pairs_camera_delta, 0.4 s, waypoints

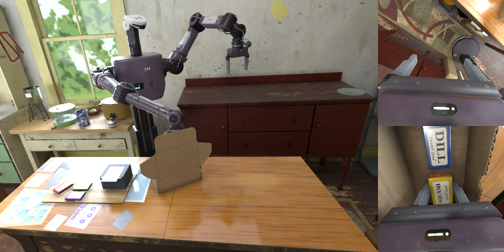R -49 223 1185, 6 90 43, -43 -37 83, 51. L 279 -327 1335, 7 90 43, -92 23 -33, 110. Base. Camera 743, -7 -90 -42

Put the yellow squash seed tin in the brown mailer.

R: position x=+0 y=+12 z=+6 rotation rx=-0.4 ry=-0.1 rz=+0.3 grip=+11 | L: position x=+0 y=+0 z=+1 | base forward=+0 left=+0 turn_left=+0.0
